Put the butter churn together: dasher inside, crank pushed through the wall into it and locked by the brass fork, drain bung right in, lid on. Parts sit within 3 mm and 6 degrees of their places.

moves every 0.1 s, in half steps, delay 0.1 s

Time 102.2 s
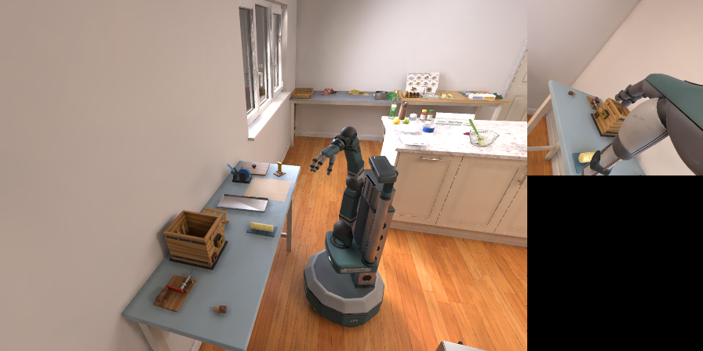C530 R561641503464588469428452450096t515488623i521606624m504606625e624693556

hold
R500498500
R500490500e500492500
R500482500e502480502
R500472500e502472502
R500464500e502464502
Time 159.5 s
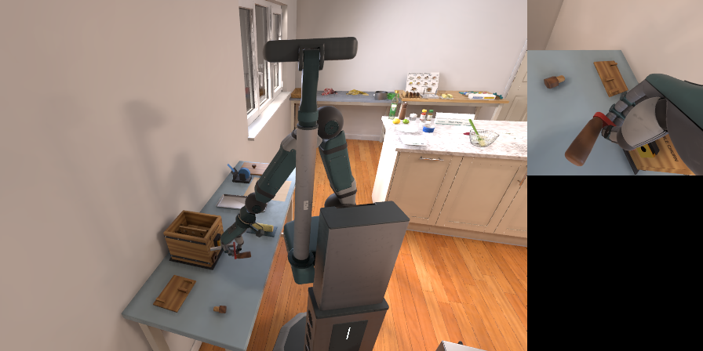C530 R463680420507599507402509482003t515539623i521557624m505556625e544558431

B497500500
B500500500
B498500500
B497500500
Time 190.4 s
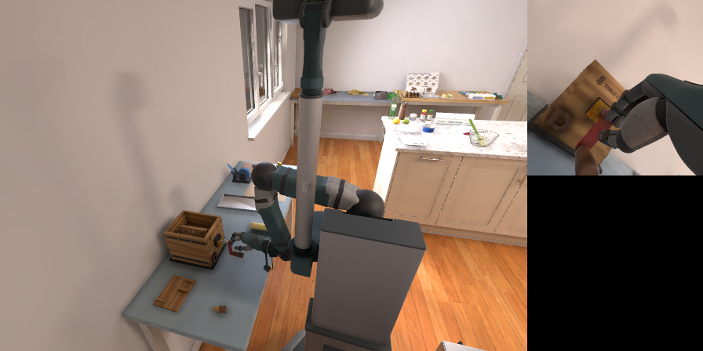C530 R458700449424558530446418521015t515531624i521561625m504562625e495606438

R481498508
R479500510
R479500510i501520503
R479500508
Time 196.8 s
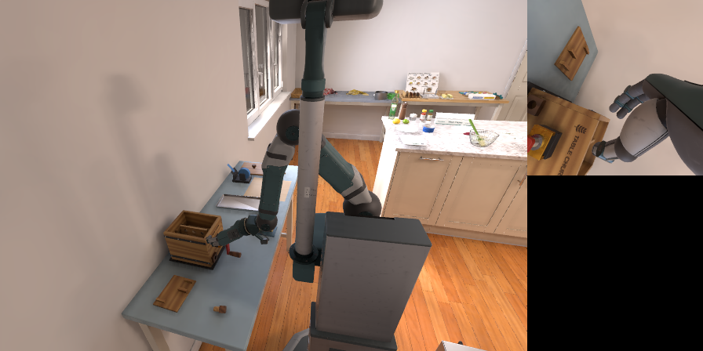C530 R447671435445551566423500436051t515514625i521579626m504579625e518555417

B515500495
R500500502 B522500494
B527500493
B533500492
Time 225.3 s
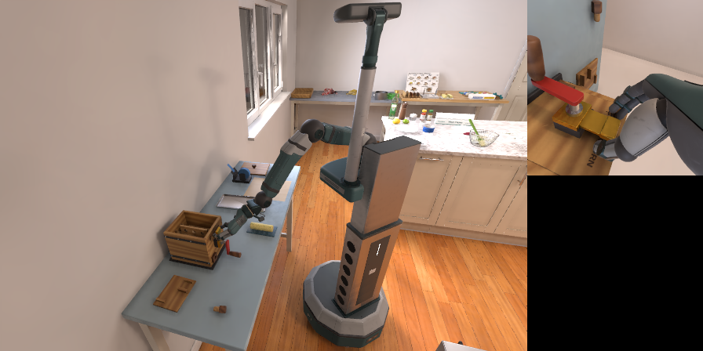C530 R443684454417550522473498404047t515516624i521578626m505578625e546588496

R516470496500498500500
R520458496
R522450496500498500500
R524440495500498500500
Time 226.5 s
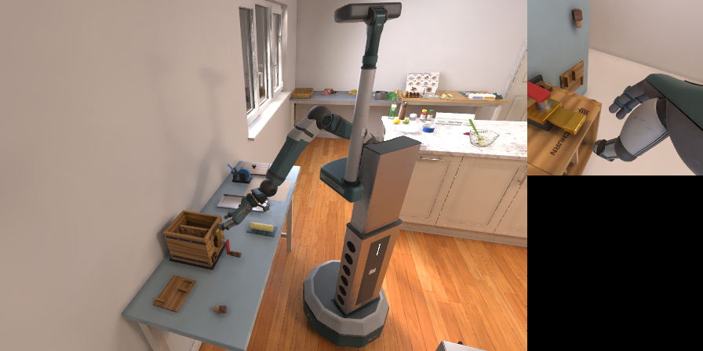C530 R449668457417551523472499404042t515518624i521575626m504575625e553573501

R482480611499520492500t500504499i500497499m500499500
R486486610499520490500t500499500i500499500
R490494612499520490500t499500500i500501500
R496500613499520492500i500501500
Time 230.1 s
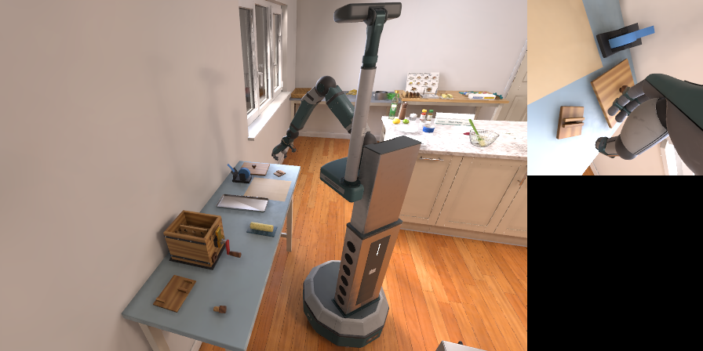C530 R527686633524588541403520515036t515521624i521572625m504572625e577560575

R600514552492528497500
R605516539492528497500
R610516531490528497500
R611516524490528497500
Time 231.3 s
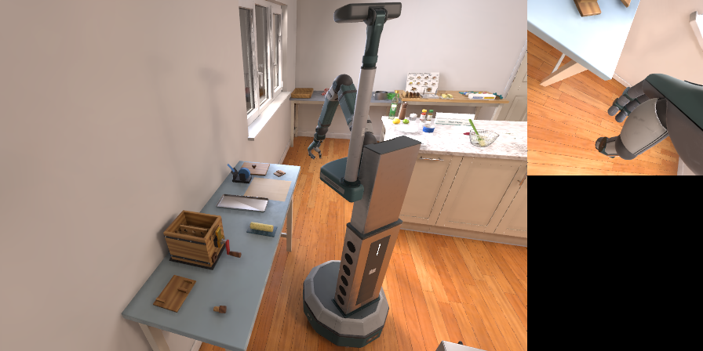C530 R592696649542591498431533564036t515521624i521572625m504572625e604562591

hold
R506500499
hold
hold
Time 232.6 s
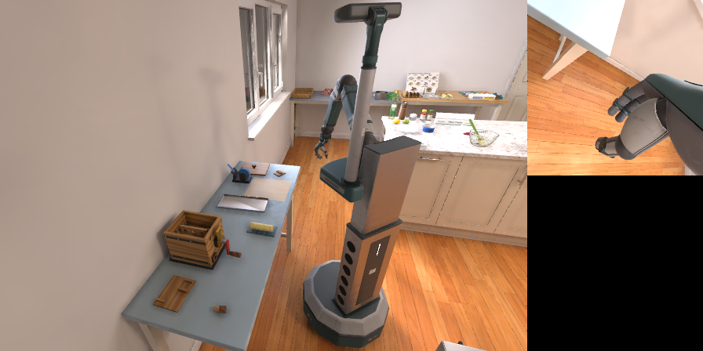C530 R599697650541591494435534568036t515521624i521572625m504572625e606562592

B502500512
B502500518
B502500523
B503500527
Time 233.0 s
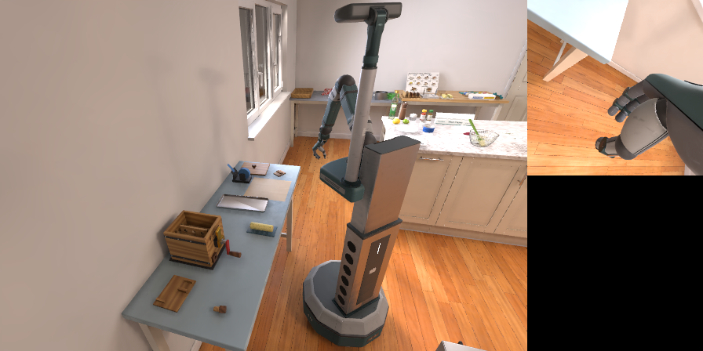C530 R595697649542591495433534566036t515521624i521572625m504572625e604562592

B504500532
R498500500 B505500536
B505500541
B506500545
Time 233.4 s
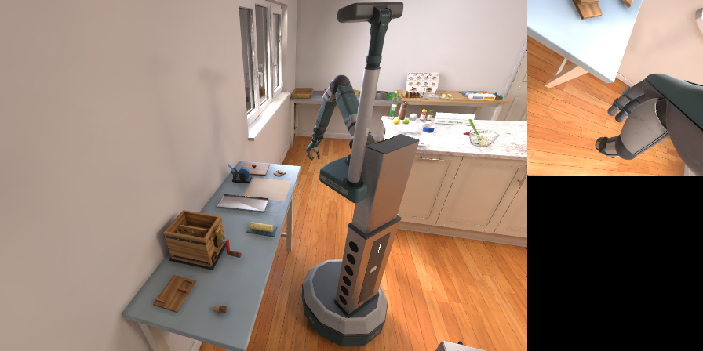C530 R582697648542591499427534559036t515521624i521572625m504572625e596562591

B506500550
B507500554
B507500558
B508500562
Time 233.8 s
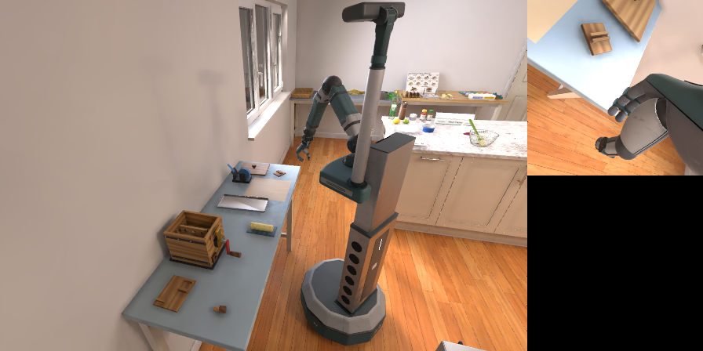C530 R560697642541591506418534547036t515521624i521572625m504572625e581562588

B508501565
B508501569
B509501572
R500500498 B509501574
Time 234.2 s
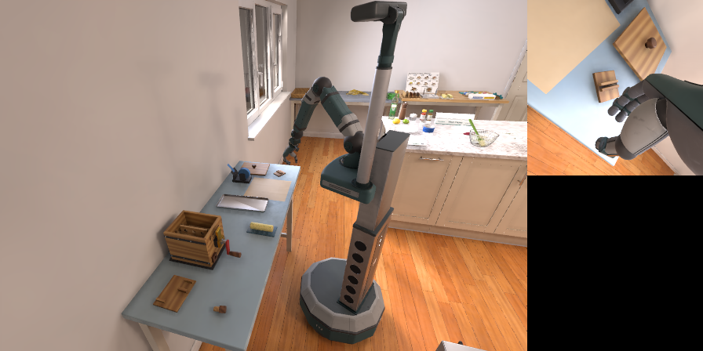C530 R539697632540591513412534533036t515521624i521572625m504572625e571562583

B510501577
R498500498500498500500 B510501580
B511501583
B510501584
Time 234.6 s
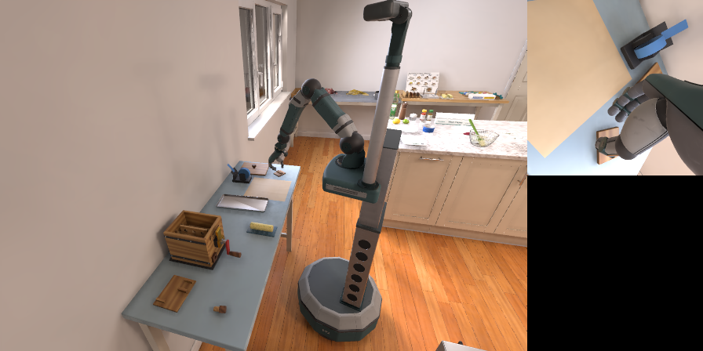C530 R513697614536591521407534512036t515521624i521572625m504572625e555562573

B510501586
B511501588
B511501589
B511501590
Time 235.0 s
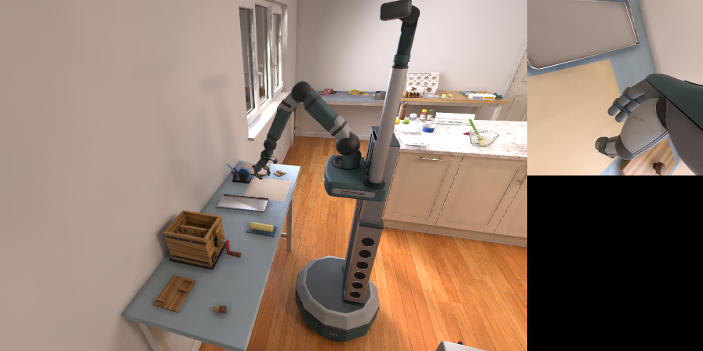C530 R488697584528591531407534485036t515521624i521572625m504572625e538562554

B511501591
B512501591
B511501591
B511501591
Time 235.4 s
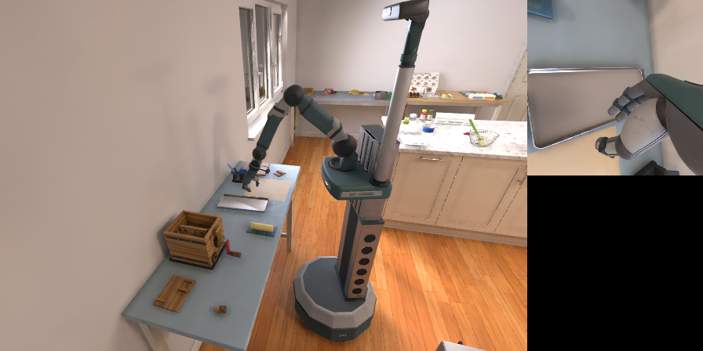C530 R474697555521591536413534464036t515521624i521572625m504572625e530562540

B511501590
B511501590
R500500500 B511501589
B511501587
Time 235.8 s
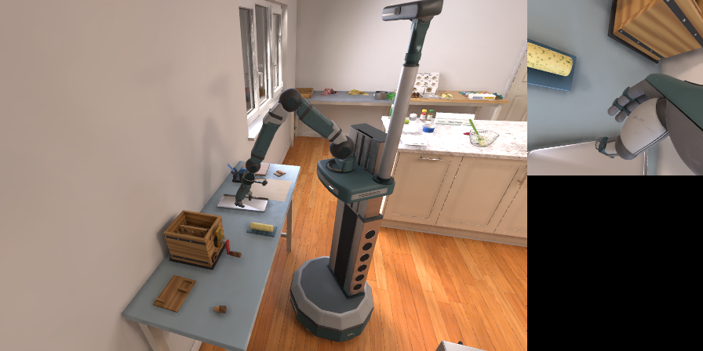C530 R467697519511591541425534443036t515521624i521572625m504572625e525562519

B511501585
B510501584
B510501582
B510501580
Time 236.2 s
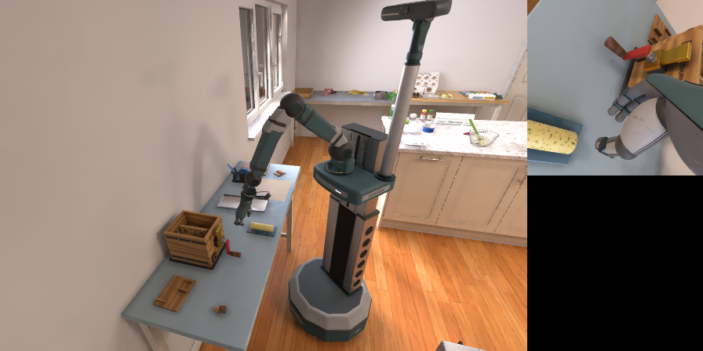C530 R469697484500591542442534426036t515521624i521572625m504572625e525562498

B510501577
B509501573
B508501570
B508501568
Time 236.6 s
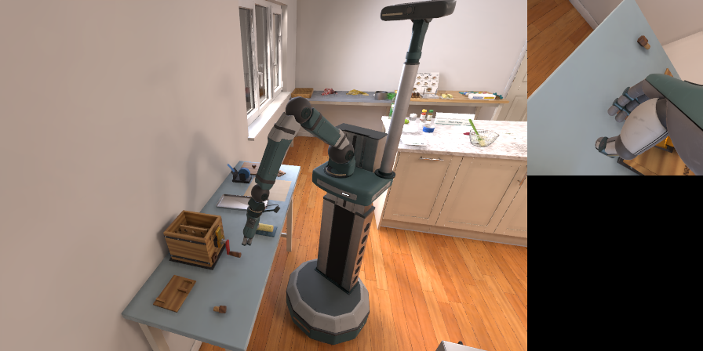C530 R478697453491591541460534415036t515521624i521572625m504572625e530562480

B508501565
R500500500 B508501561
B507501556
B506501552
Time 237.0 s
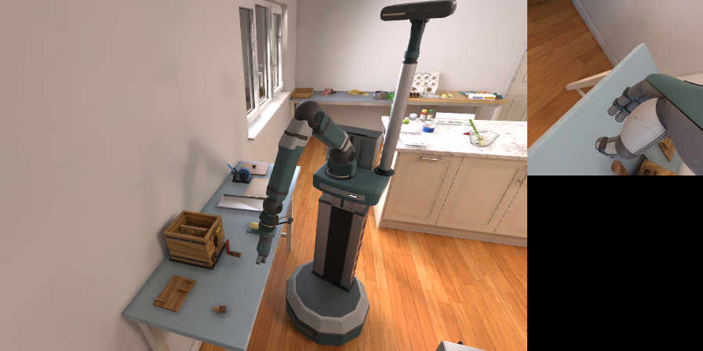C530 R491697430483591538477534409036t515521624i521572625m504572625e537562466

B505501548
B505501544
R498500500 B505501540
B505501535
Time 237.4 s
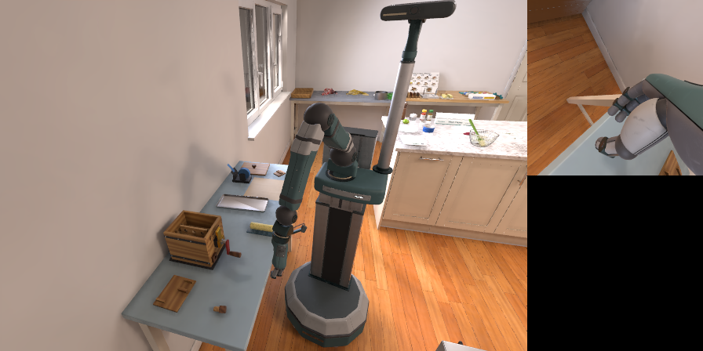C530 R504697415478591536490534407036t515521624i521572625m504572625e544562457

B504501530
B503501526
B502501521
R500500502500502500500 B501501516
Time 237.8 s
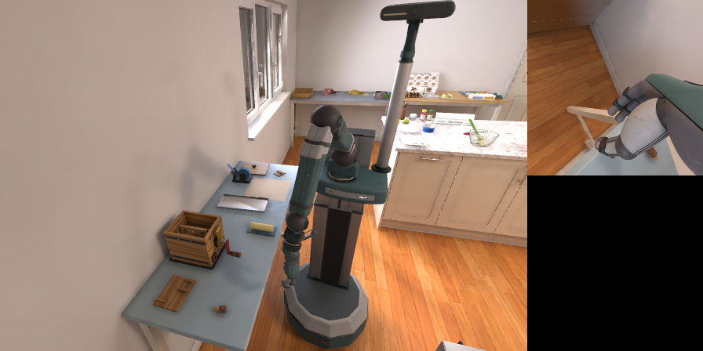C530 R512697405475591533498534406036t515521624i521572625m504572625e549562451

R498500502 B501501511
B501501507
hold
hold
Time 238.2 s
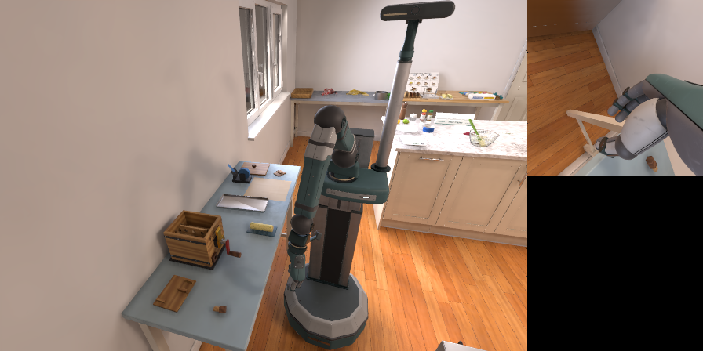C530 R516697402474591533501534406036t515521624i521572625m504572625e551562449

hold
R457504489500506500500 B500500500
R413510475500514500500
R392514469500516500500
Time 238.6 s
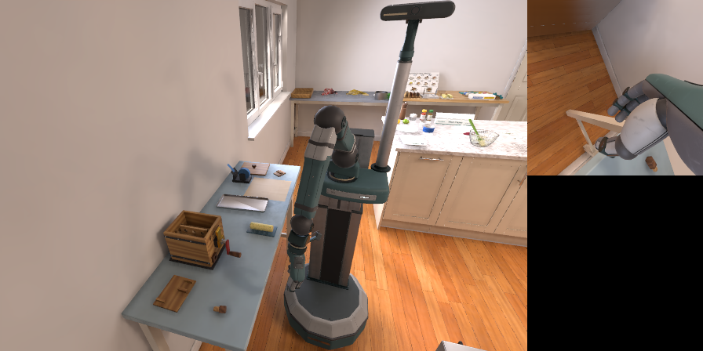C530 R513697402474591533500534406036t515521624i521572625m504572625e549563449

R390514471500514500500
R393512473500512500500
R393512473498512500500
R394514471498512502500
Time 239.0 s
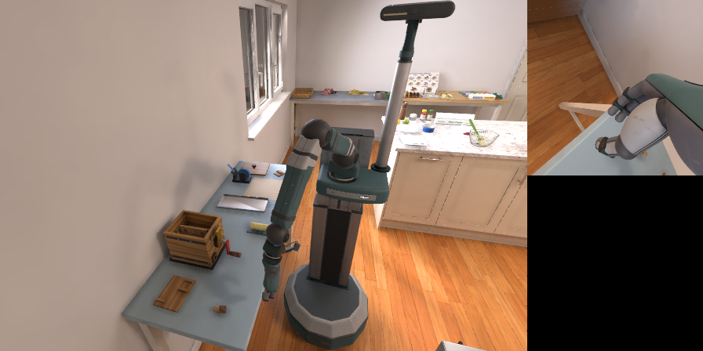C530 R489700395479591537489535407036t515521624i521572625m504572625e536577446

R397514473498510502500
R405512476500510500500
R411510479500508500500
R420514484498508502500
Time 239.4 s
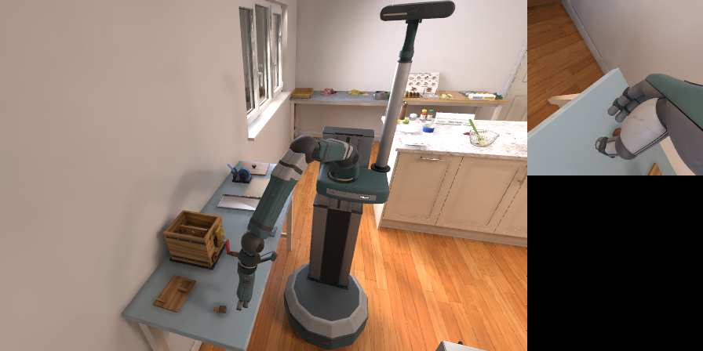C530 R470703390482591538482535408036t515521624i521572625m504572625e529588445

R427520490498506502500
R437526495498506502500
R451530497
R472520499500502500500
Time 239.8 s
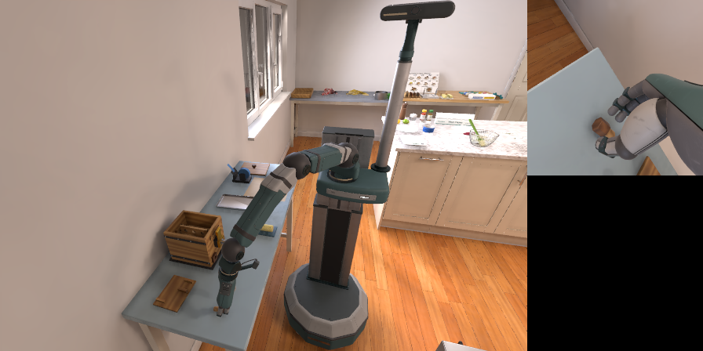C530 R455707387484591538478534409036t515521624i521572625m504572625e523603445

hold
hold
R500500500498500502500
hold
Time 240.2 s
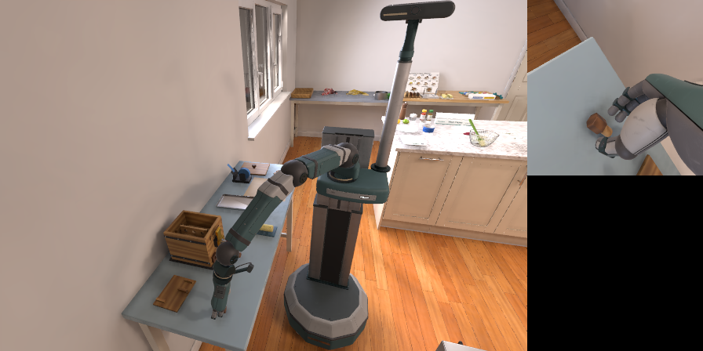C530 R451709387484591539477535409036t515521624i521572625m504572625e522609445

hold
hold
hold
R502498500
hold
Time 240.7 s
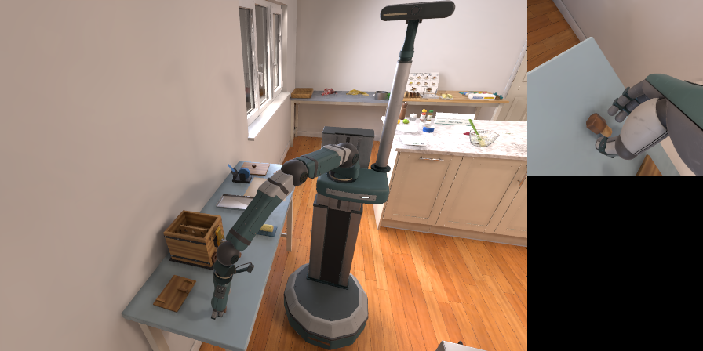C530 R451709387483591538476534409036t515521624i521572625m504572625e522609445

hold
hold
R500514500
R500528500
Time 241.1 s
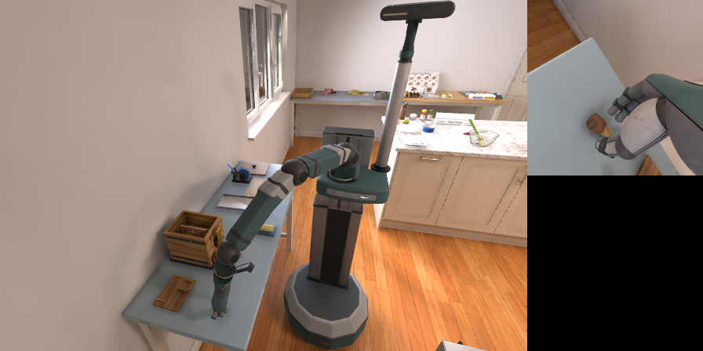C530 R452709387483591538476534409036t515521624i521572625m504572625e522608445

R500534500500502498500
R500530500
R500524498
R500520500
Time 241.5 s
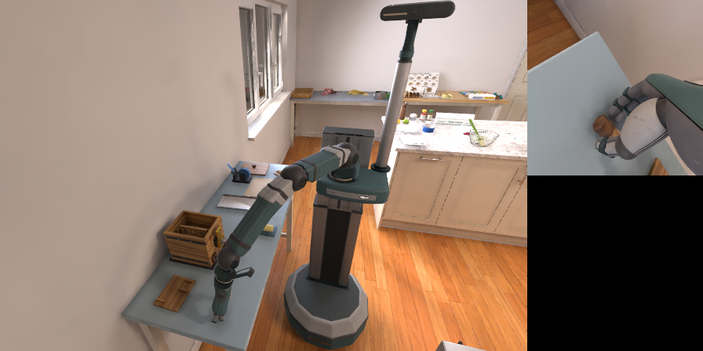C530 R452716387484591539476534409036t515521624i521572625m504572625e521614445

R500512500
hold
hold
R500504502t500505500i500497500m500496500
hold
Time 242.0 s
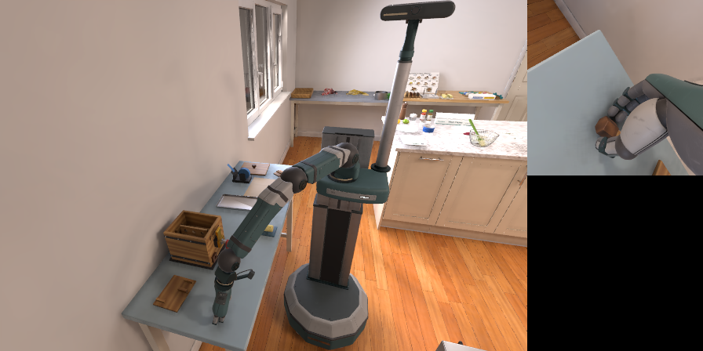C530 R451717387484591538476534409036t515521624i521571625m504572625e521616445

Rm500496500
R500504502t500504500i501497500m500496500
Rt500504500i501497501m500496500
Rm500495500
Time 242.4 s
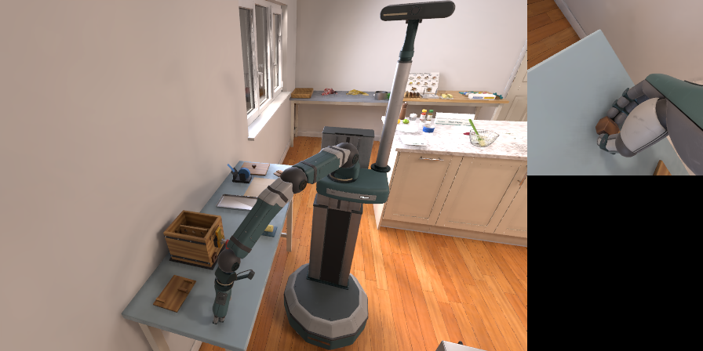C530 R452718387484591538476534409025t515527624i521566625m504567625e521616445

Rt500499500i500497501m501500500
Ri500496500m500501500
Ri500495500
Rt501505499i500499499m500498499
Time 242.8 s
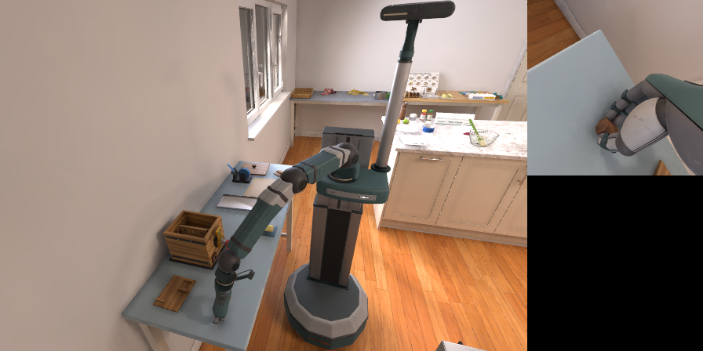C530 R452718387484591538476534409023t515526624i521563626m504566625e521616445

Rt501512498i500497499m500496499
Rt502517496i499494498m500494499
Ri499493498
Ri499491497m500495498
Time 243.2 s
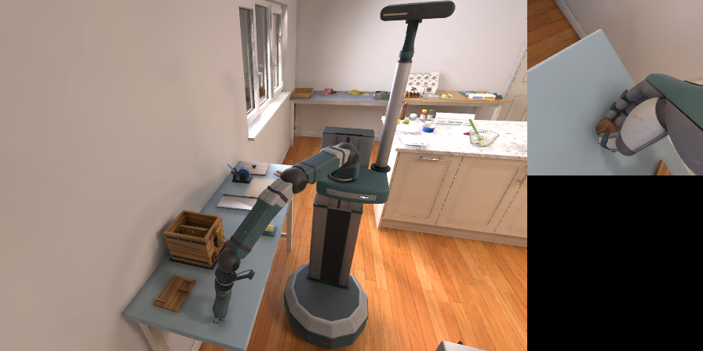C530 R452718387484591538476534409020t515528624i521562625m504565625e521616445

hold
R498502500
Rt501510497i500494498m500497499
R500502500t501511497
